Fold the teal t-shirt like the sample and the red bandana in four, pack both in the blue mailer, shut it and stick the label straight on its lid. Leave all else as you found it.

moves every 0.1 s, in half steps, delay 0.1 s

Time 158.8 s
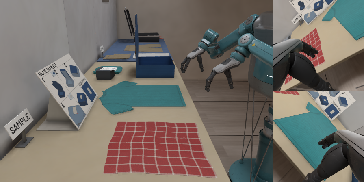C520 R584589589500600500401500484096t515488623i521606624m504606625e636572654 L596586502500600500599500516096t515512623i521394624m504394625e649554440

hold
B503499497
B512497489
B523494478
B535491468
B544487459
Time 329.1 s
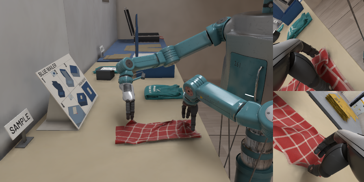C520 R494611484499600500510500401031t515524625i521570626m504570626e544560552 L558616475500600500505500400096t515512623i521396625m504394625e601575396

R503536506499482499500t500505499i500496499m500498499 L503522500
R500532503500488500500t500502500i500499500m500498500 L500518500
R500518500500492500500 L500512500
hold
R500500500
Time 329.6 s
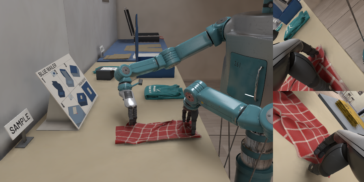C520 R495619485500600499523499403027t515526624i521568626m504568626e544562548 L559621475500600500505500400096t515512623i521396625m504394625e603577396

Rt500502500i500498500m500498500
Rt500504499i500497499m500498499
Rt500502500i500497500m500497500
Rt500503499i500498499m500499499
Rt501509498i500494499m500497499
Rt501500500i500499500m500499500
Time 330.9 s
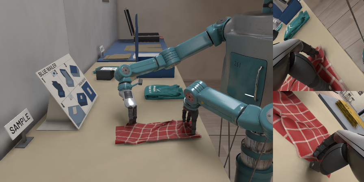C520 R495619485500600499523499403013t516533623i521560625m505563625e544562547 L559621475500600500505500400096t515512623i521396625m504394625e603577396

Rt500502500m500499500
Rt499496502i500503502m500500501
Rt500502500i500499500m500499500
Rt501510497i500493498m500496499
Rt500501500i500498500m500499500
Rm500498500
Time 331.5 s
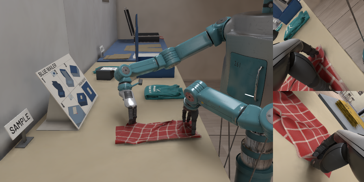C520 R495619485500600499523499403001t516541622i521555624m505558625e544562547 L559621475500600500505500400096t515512623i521396625m504394625e603577396

Rt499498501i500501500m499500500
Rt500507498i500495498m500497499
Rt501513495i500491496m500496498
Rt500501501i500499501m500496501
Rt499494502i500503502
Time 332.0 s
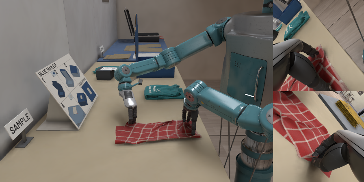C520 R495619485500600499523499403000t516542622i521554624m504556624e544562547 L559621475500600500505500400096t515512623i521396625m504394625e603577396

Ri500504501m500497501
Rm500495500
Rm500495500
Rm500495500
Rt501507498i500497499m500499499
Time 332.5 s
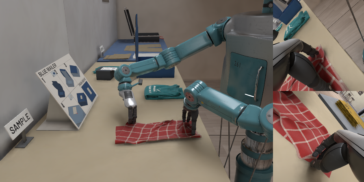C520 R495619485500600499523499403003t515536624i521558625m504550626e544562547 L559621475500600500505500400096t515512623i521396625m504394625e603577396

Rt502518494i499489496m500496497
Rt503528488i499483493m501493495
Rt503526488i499484493m501491495
hold
hold
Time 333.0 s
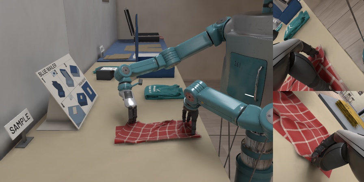C520 R495619485500600499523499403000t517544623i523553624m505549625e544562547 L559621475500600500505500400096t515512623i521396625m504394625e603577396

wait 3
Rt502523488
hold
hold
R497496500497504500500
R496492502496506502500 L500502500
R493488502492508503500
R490484502489510503500
R489486503485514502500 L500502503
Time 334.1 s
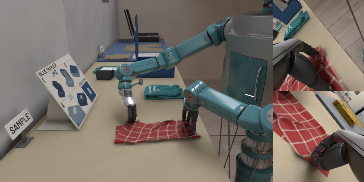C520 R494617485499600496520496402000t517545622i524553624m505550625e545562550 L559621475500600500505500400096t515512623i521396625m504393625e603577396

R486488503482516502500 Lm500500501
R482494502483516504500
R479500500483516504500
R479502497483516504500
R477502495483514504500
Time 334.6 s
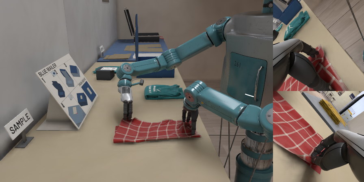C520 R490615485494598482506482402000t517545622i524553624m505549625e547565555 L559621475499600500505501400096t515512623i521396625m504393625e603577397

R477502495480514504500 L501502499499500499500
R479506497480514504500
R480510498480512501500
R481512497479510500500 Lm500501500
R484514497480510501500
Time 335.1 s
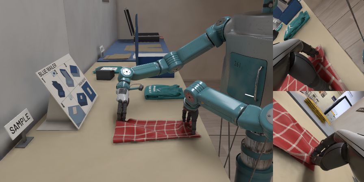C520 R484616484489594467495466406000t517545622i524553624m505549625e550569554 L559621475500600500505500400096t515512623i521396625m504393625e603577396

R487514496483508501500
R491512498486506501500 L500502500
R493510499490504502500
Lm502501500
hold
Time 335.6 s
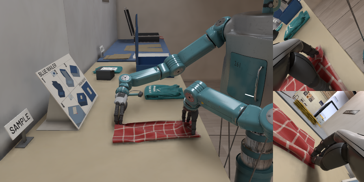C520 R481619483486588454489453412000t517545622i524553624m505549625e551572551 L559621475500600500505500400096t515512623i521396625m503393625e603577396

Lm502501500
hold
Lt500498501i500499500m501503501
L497500503494504500500t500496502i500502501
L497498506490506499500t500491503i500506502m500504501
L496500507486508498500t500485504i500511503m500507501
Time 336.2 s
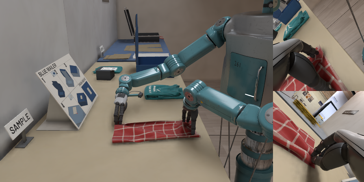C520 R481619483486588454489453413000t517545622i524553624m505549625e551572550 L559621475500600498504498400096t515509624i521397625m504395625e602577397

L496502507486508498500t500481503i500513502m500509500
L497504506490506499500t500481503i500513502m501509501
L501502499503498500500t500508498i500496498m501501500
Lt500507499i500496499m501501500
L501502496t500499499i500502500m500502499
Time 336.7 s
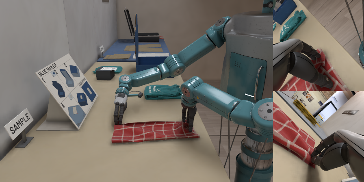C520 R481619483486588454489453413000t517545622i524553624m505549625e551572550 L558620476500600495501495400075t515495627i521406627m504403626e599575400

Lt501483501i500511502m500507500
Lt501484500i500511501
Lt500514497i500492498m500494500
Li501486497
Li501484497
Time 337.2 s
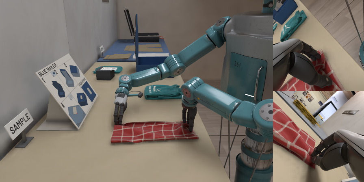C520 R481619483486588454489453413000t517545622i524553624m505549625e551572550 L558620476500600495501495400070t516492626i521408627m504405626e599576399

Li500493498
Lt500503500i500501500
Lm500499500
L497498503494504500500t500499500i500504501m501500500
L495496506487508499500t500499500
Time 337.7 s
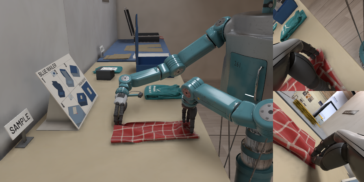C520 R481619483486588454489453413000t517545622i524553624m505549625e551572550 L558620476500600494501494400091t515506624i521400625m504401625e599576399

L495498509486510501500m500501500
L496500507492508500500t500494501i500505500m500503500
L499500507496506499500t500498500i500502500
L499502504497506500500t500495500i500504500m500504501
L499502507497506500500i500504500m500506501
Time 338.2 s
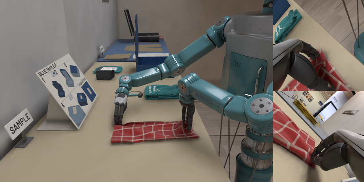C520 R481619483486588454489453413000t517545622i524553624m505549625e551572550 L557619478499599487494487401082t515501625i521404626m504404625e595573403

L499502507499504499500t500496500m500505500
L499502507497504497500t500496500i500504500m500505500
L499502504497504500500t500496500i500504500m500504500
L500502506497504500500t500496500i500504500m500505500
L499502507499506499500t500496500i500504500m500504500
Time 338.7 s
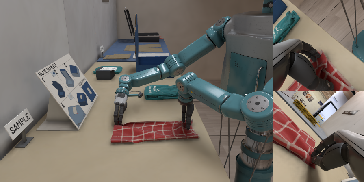C520 R481619483486588454489453413000t517545622i524553624m505549625e551572550 L557619479499599485490485402070t515496625i521410626m504411625e593573406

L499504507499506499500t500496500i500504500m500505500
L497502506497504500500t500496500i500504500m500504500
L499502504497504500500t500496500i500504500
Lt500498500i500502500m500501500
Lt500492500i500505500m500503500
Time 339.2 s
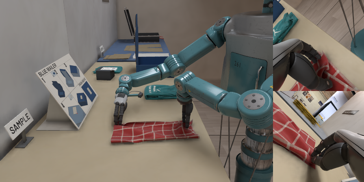C520 R481619483486588454489453413000t517545622i524553624m505549625e551572550 L557619481499599484485484402059t515491625i521416625m504418625e592572408

Lt500499500i500501500m500499500
Lt500497500i500503500m500502500
Lt500502500i500499500m500499500
Lm500499500
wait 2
L501504499503498500500i501500500
L501506496508498500500m500499500
L501508496514498499500
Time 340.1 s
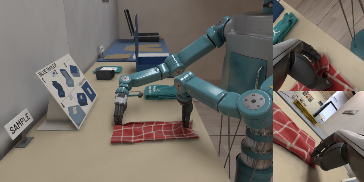C520 R481619483486588454489453413000t517545622i524553624m505549625e551572550 L557619481499599485486485402055t515488625i521418625m504418625e592572408

L501508496514500499500
L501506496514500499500m500498501
L500506497514500499500
L501506499511500499500
hold
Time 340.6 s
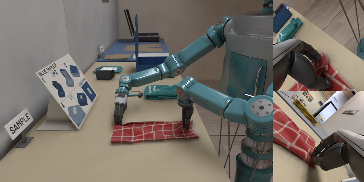C520 R481619483486588454489453413000t517545622i524553624m505549625e551572550 L557621480500600498487498401055t515488625i522418625m504418625e596575404

hold
L500504500
Lt500503500i499497501m499495501
L500504497500498500500i499496500
L501506496500496500500t500505499i499495500m499493500
L501506496500496500500t500503500i500496500m500493500
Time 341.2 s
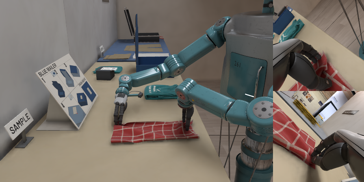C520 R481619483486588454489453413000t517545622i524553624m505549625e551572550 L557621480500600501487501401059t515490625i521416626m504416626e597576404

L501506496499496499500t500505500i500494500m500492500
L501504496499496499500t500505500m500492500
L503506494500496500500t500506500i500494499m500492500
L503506494500496500500t501506499m500493500
L503504494500496500500t501507499i501496499m501492500
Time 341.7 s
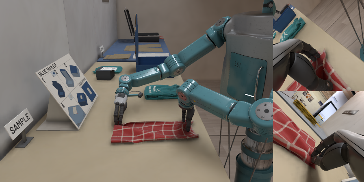C520 R481619483486588454489453413000t517545622i524553624m505549625e551572550 L557621479500600501491501400071t515495624i521409625m504409625e598576402

L501504496500496500500i501500500
L501504496500496500500t501507500i500500501m501494501
L503506494499496499500
L503506494499496499500t500506500i500498500m500494500
L503506494499496499500m500495500
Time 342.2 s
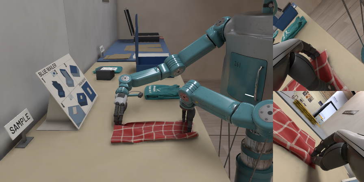C520 R481619483486588454489453413000t517545622i524553624m505549625e551572550 L557621478500600501494501400085t516504624i521405625m504402625e600577400

L503506494499496499500t500504500i500496500m500494500
L503504494500496500500
L503506494500496500500t500504499i500496500m500495500
L501506496499496499500i500498500m500496500
L503506494499496499500t501505498i500497500m500495500
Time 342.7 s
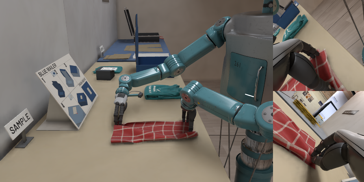C520 R481619483486588454489453413000t517545622i524553624m505549625e551572550 L558621476500600502498502400093t515507624i521401625m504397625e601577399

L503506494500496500500
L504504496500496500500t501505498i500497499m500495500
L503504497499496499500i500497499m500497500
L501506496499496499500t501502499i500496498m500496500
L503504494500496500500t500500501i500497499
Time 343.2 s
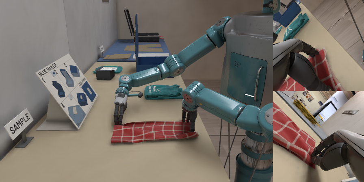C520 R481619483486588454489453413000t517545622i524553624m505549625e551572550 L558621475500600502502502400096t516514622i521396625m504392625e603578397

Lt499498502i500499500m500499501
L501504499
L500506500m500502501
Lm500503500
Lt500498500m500504500
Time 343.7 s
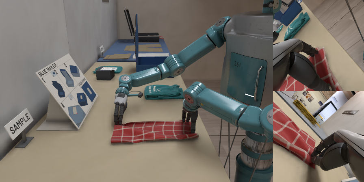C520 R481619483486588454489453413000t517545622i524553624m505549625e551572550 L558621475500600502503502400096t515513623i521394624m504390625e604578397

Lm500504500
Lm500504501
Lm500504501
Lt500498501m500505501
L501506499t500497501
Lt500496501m501505501
Lm501505501
Lt500496501
Lt500496501
Lt500496501
Lt500495501m500504501
Lt500497500
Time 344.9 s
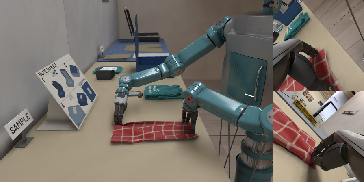C520 R481619483486588454489453413000t517545622i524553624m505549625e551572550 L558621475500600502503502400096t515510623i521395624m504394625e604578397

hold
Lt501498500
hold
Lt501498501
Lm500503501
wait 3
Lt501499500
hold
hold
L501494499499498499500t501496501i500502501m500506501
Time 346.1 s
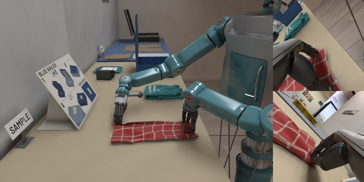C520 R481619483486588454489453413000t517545622i524553624m505549625e551572550 L558621475500600502503502400096t515509623i521395624m504394625e603578397

L501480499t501495501i500504501m500508500
L499466499500496500500t500497502m500507500
L496460499500492500500i500503500m500501499
L488464495499484499500t499501500i500502500m500499500
L480470490499476499500t499498500i500503500m500501500
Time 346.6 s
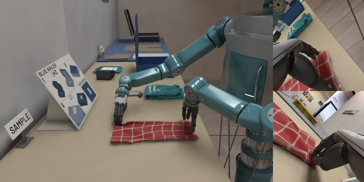C520 R481619483486588454489453413000t517545622i524553624m505549625e551572550 L558615474500600502507502400090t516505625i521399625m504402626e602576395

L468476482500470500500t500499500
L461480475500470500500t500492501i500506501m500505500
L450482471499470499500t500497500i500504500
L446486470497470500500t500498499i500504500m500505500
L446490473499470501500t500500499i500503500
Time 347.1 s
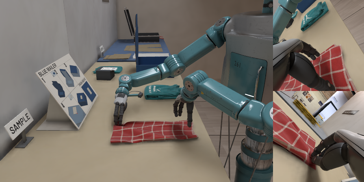C520 R481619483486588454489453413000t517545622i524553624m505549625e551572550 L549609469501600501531500405080t515500625i521405626m504405625e601574393

L446492473499470501500t500498499i500504500m500504500
L449494478500470500500t500496500m500503500
L452498481500470500500t500494501
L455500484500470500500t500484500i500509500m500506499
L458500486499470501500t500496500i500503500m500504500
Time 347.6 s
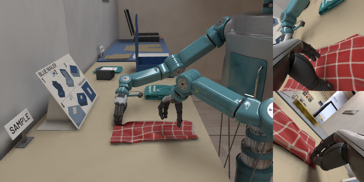C520 R481619483486588454489453413000t517545622i524553624m505549625e551572550 L536607463501600500556500417072t515497625i521410626m504410625e599572394

L460500488499470501500i500503500
L458500486500470500500t500500499i500502499m500503500
L457500488500472500500t500500499i500501500m500502500
L458502489499472501500t500497500i500501500
L458502489499470501500t500489500i500507500m500505500
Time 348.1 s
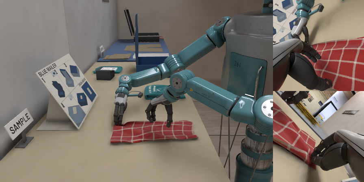C520 R481619483486588454489453413000t517545622i524553624m505549625e551572550 L525607459501600500576499435059t515490624i521416625m504415625e596572398

L458500489499470501500t500497500i500504500m500504500
L458502489500470500500t500495500i500503500m500502500
L460502491500470500500t500501500i500501500m500502500
L460504493499470501500t500498500i500502500m500501500
L462504495500470503500t500494500i500505500m500502500
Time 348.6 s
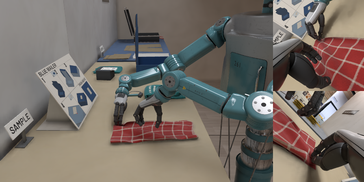C520 R481619483486588454489453413000t517545622i524553624m505549625e551572550 L514607456502600500591499459049t515484624i521420625m504419625e592571404

L463504496500474503500t500501500i500501500m499500500
L467504497499478501500t500496500i500503500m500502500
L476502497500482500500t500502500i501500500m500503500
L484502499500488500500
L493502499500494500500
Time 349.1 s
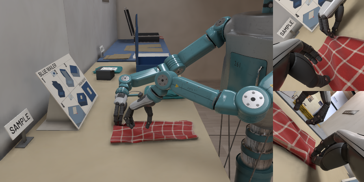C520 R481619483486588454489453413000t517545622i524553624m505549625e551572550 L505608455501600501598499480043t515481624i521424626m504422625e589569411

L497500500
Li499500500
hold
hold
R503500497 L504500496500498500500 B501500498
R507500490500498500500 L508502491 B502501495
